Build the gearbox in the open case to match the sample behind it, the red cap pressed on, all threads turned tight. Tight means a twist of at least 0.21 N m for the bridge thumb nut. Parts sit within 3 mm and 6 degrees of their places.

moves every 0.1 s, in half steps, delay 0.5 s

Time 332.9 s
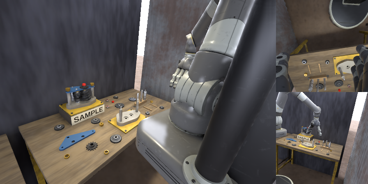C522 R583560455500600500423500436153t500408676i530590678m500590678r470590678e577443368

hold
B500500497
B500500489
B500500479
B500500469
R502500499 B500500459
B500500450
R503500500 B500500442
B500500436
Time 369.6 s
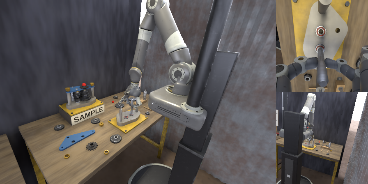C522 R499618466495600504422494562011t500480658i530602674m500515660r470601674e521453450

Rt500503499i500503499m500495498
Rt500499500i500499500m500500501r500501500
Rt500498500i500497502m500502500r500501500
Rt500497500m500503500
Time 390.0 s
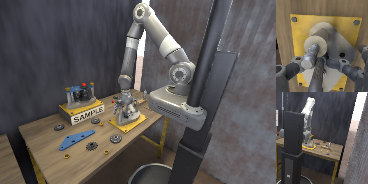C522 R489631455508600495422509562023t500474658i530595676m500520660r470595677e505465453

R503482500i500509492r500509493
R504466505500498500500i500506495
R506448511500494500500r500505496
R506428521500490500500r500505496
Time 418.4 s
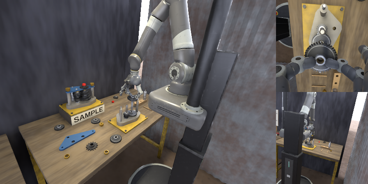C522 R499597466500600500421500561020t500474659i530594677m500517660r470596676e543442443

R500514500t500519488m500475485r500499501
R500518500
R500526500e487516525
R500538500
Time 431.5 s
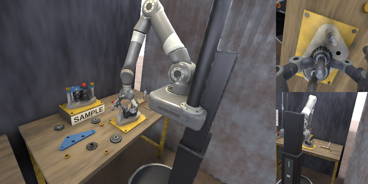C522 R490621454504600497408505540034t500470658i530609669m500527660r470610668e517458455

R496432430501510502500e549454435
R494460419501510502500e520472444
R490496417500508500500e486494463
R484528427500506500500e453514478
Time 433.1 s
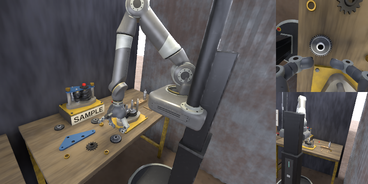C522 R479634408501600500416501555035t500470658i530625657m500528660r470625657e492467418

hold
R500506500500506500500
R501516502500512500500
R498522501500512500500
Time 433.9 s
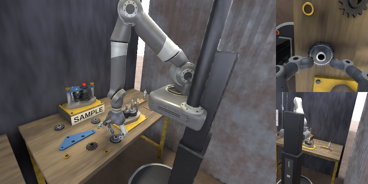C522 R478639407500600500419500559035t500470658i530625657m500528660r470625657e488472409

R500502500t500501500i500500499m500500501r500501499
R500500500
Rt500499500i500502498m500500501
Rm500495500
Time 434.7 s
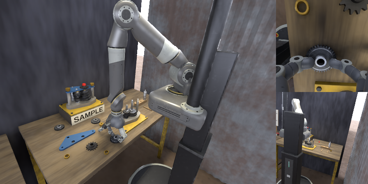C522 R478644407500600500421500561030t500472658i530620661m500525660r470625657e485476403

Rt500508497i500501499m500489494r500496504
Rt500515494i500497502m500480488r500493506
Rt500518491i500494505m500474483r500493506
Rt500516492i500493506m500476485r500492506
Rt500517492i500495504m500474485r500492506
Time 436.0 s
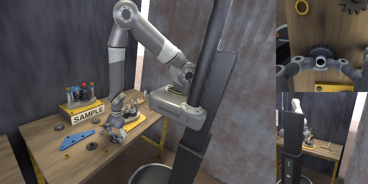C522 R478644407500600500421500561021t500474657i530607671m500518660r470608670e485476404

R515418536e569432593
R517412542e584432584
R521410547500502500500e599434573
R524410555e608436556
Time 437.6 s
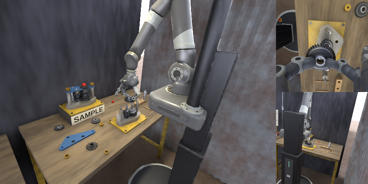C522 R495592456499600499421500562020t500474658i530604673m500517660r470600675e543440433

hold
hold
hold
R498502501500500497500t500518489i500504497m500475485
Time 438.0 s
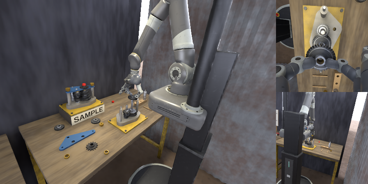C522 R499596466500600499421500562020t500474658i530604673m500517660r470600675e541442440

R498506501498500494500
R496512501497500492500
R496514501498500494500
R498514501499500496500
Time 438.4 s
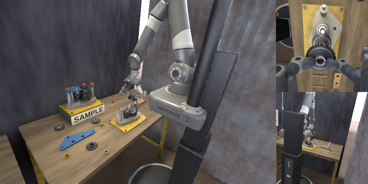C522 R499596466500600500421500562020t500474658i530604673m500517660r470600675e541442440

R500514500
R502522499
R500530500
R500544500
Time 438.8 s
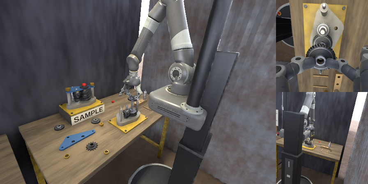C522 R498599466505600498422505562020t500475658i530602674m500517660r470600675e537444443

R500556500
R500560500
R500554500
R500540500
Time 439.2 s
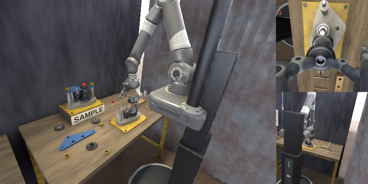C522 R498605466506600498422506562020t500475658i530602674m500517660r470600675e533447447

R500524500
hold
R502500499
hold
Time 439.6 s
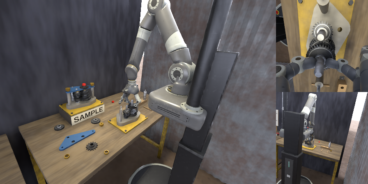C522 R498618466506600498422506562020t500475658i530602674m500517660r470600675e522455454

hold
R500502500t500514492i500505497m500480489
R500500500t500505498i500502499m500493497
Rt500499500i500501500m500501500
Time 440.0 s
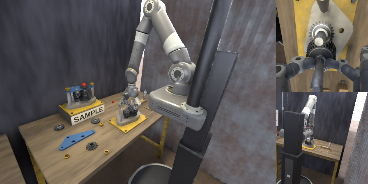C522 R498621466505600498422505562020t500475658i530602674m500517660r470600675e519457455

Rt500498500i500499500m500502500
Rt500496499m500504500
Rt500495500i500498501m500505501
Rt500495500i500510494m500509500r500512493
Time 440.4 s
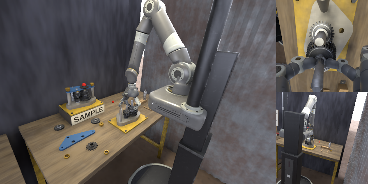C522 R498621466505600498422505562020t500474658i530603674m500517660r470600675e519457455

Rt500498500i500516489r500515491
R500492500i500517488r500513491
R499482498t500501500i500513490m500502500r500508494
R491462492i500510492r500505496
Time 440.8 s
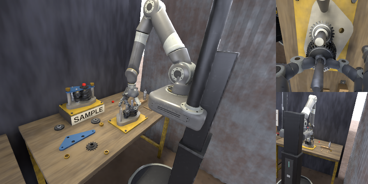C522 R498621466505600498422505562026t500471658i530601674m500520660r470600675e519457455

R478444481r500507494
R453432465r500506495
R428434449i500502498r500512490
R408452439498500501500r500513489
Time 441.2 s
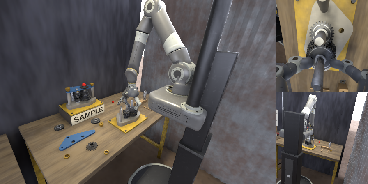C522 R498619466505600498422505562035t500469658i530618663m500528660r470612668e521455454

R399476437r500510491
R393492439i500502498r500503497
R390502438501500502500i500503497
R390510438
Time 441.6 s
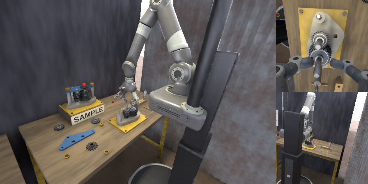C522 R488605459505600499422505562034t500470658i530624658m500528660r470615665e527448444

R393512439500498503500
R392514442
R392516444501500504500
R391520443
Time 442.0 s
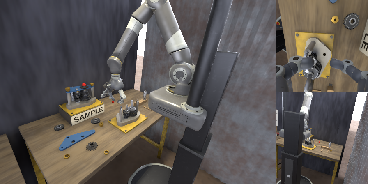C522 R465602445505600499422504562034t500470658i530622659m500528660r470624657e516451438

R392522444501500504500
R389524451
R387526458501500504500e438570482
R386532466
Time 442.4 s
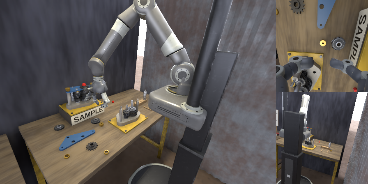C522 R440605432504600499421504562034t500470658i530622659m500528660r470624657e501461433

R388536475501500504500
R394546490
R401554505
R413566519
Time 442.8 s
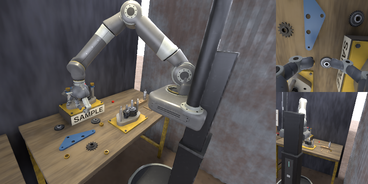C522 R415611421503600500422502562034t500470658i530622659m500528660r470624657e486475428

R428576528
R453572524
R477560515
R490536510
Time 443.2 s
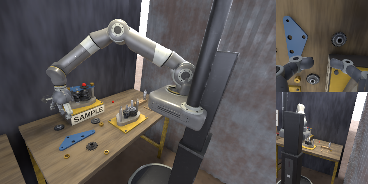C522 R391621418502600500422502562034t500470658i530622659m500528660r470624657e473499424

R498512507501500504500
hold
hold
R502512503
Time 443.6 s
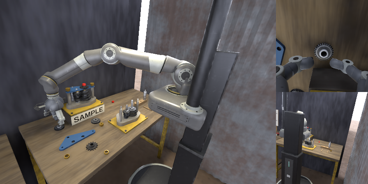C522 R380636422502600500422502562034t500470658i530622659m500528660r470624657e467522423

R502522506500500503500
R501524504
R501520502i500502498m500499500
R500518500t500503499i500501499m500495498r500499501
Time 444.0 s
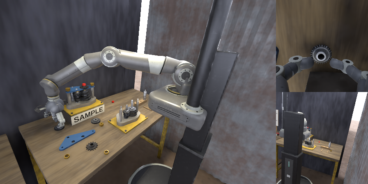C522 R380637422500600500422500562034t500470658i530622659m500528660r470624657e467523423

R500514500t500501500i500503497m500499500r500501500
Rt500504499i500502498m500495498r500498502
Rt500501500i500505496m500501501r500500499
hold
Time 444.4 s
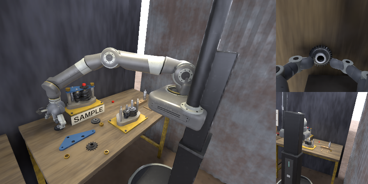C522 R380642423499600500422499562034t500470658i530622659m500527660r470624657e467525424

Rt500499500i500503497m500496501
Ri500501499
hold
Rm500495500
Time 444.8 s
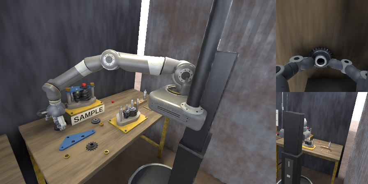C522 R380644423499600500422499562028t500472657i530621660m500524659r470622659e467527424

Rm500495500
Rt500503499i500499501m500497498r500505496
Rt500508497i500495504m500490494r500502498
Rt500513495i500493506m500484490r500498502
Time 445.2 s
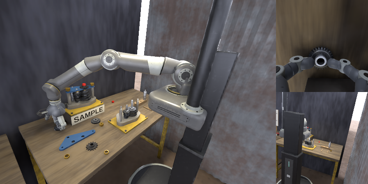C522 R380644423499600500422499562025t500471658i530625657m500520660r470619662e467527424

R500500500t500513495i500493506m500482490r500493505
Rt500513495i500492506m500482491r500493506
Ri500492506m500481491r500493505
Ri500492506r500492505
Ri500492505m500481490r500492505
R500498500i500492505r500493504
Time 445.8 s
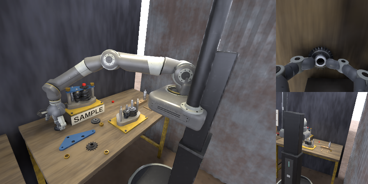C522 R380644423499600500422499562021t500474657i530619662m500518659r470617664e467527424

R500488500i500493504r500493504
R505466496i500493504r500494503
R513438490
R528418481i500495503r500496502
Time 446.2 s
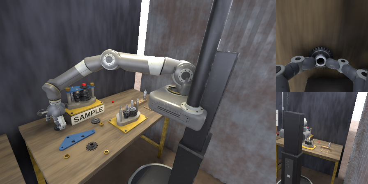C522 R380644423499600500422499562021t500474657i530610669m500518660r470607670e467527424

R548408473i500496502r500496502
R566410475
R585420486
R598434500e556390517
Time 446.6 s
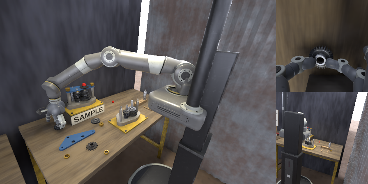C522 R381637422499600500422499562020t500474658i530601674m500518660r470600674e468518424

R608446516t500513493i500499500r500498500e561400524
R613456529
R615464538
R614470544i500498501
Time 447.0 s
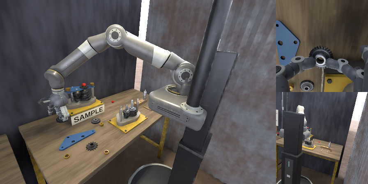C522 R395618417498600500422498562020t500474658i530597676m500518660r470597676e476491424

R612474548
R612476550
R612476550
R610476552
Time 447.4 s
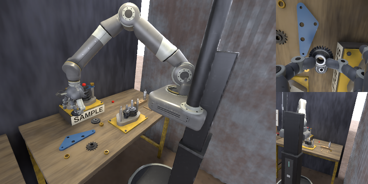C522 R420608422498600500422498562020t500474658i530596676m500518660r470594676e491469428

R611480553
R611482553
R611484553
R609488553
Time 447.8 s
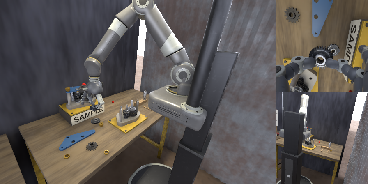C522 R445603433498600500422498562020t500474658i530595677m500518660r470595676e508456433

R602496551
R584506541
R555518526
R528522514500500497500
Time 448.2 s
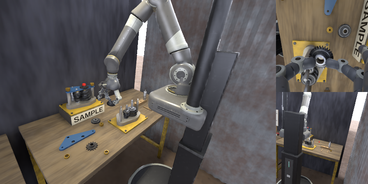C522 R470598445498600500422499562020t500474658i530594677m500518660r470595676e524447435

R509514506
hold
hold
hold
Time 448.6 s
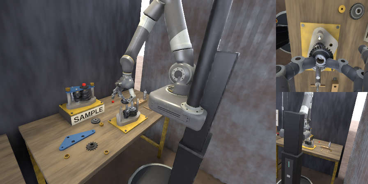C522 R488600454498600500422499562020t500474658i530594677m500518660r470595676e533444438

R498502501495500494500
R498506504490500487500
R496512505488500484500
R498514504489500486500
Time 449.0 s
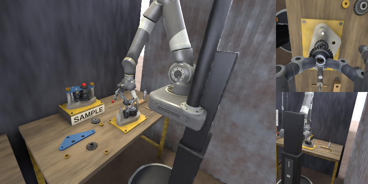C522 R490602454499600500421499562020t500474658i530594677m500518660r470595676e532444439

R500514503494500492500
R501514502
R500518500
R500524500
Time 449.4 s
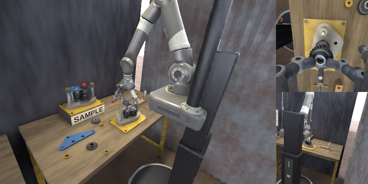C522 R489603455507600494422509562020t500474658i530594677m500518660r470595676e528447443

R500536500
R500540500t500513492m500482490
R502534499
R502522499
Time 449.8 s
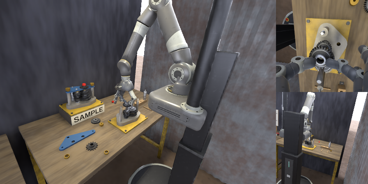C522 R489607455511599491422514561020t500474658i530594677m500518660r470595676e524450447

R500508500
R500500500
hold
hold
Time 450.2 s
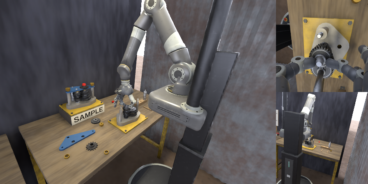C522 R489615455511599491422514561020t500474658i530594677m500518660r470595676e518455451

Rt500510494m500486493
Rt500503498m500495498
R500498500t500499500m500501500
Rt500498500m500502500
Rt500496500m500504500
